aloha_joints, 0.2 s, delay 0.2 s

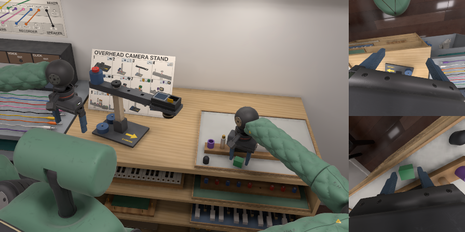R joints 101 54 -95 113 -83 91 -121, 713 -255 40, 0 0 -100, 2 100 0, 54. L joints 139 73 -100 141 128 -102 71, 393 300 237, 0 0 -100, 0 100 0, 110. Torso joints 472. Base. Camera -276 -446 966, 72 36 -59, 45 -89 2
[2.432, 1.272, -1.742, 2.467, 2.239, -1.773, 1.243, 1.00, 1.757, 0.946, -1.662, 1.965, -1.454, 1.582, -2.103, 0.49, 0.472, 0.000, 0.000, 0.000]

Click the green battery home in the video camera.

[2.431, 1.272, -1.742, 2.467, 2.239, -1.773, 1.243, 1.00, 1.757, 0.945, -1.663, 1.964, -1.454, 1.583, -2.104, 0.17, 0.472, 0.000, 0.000, 0.000]
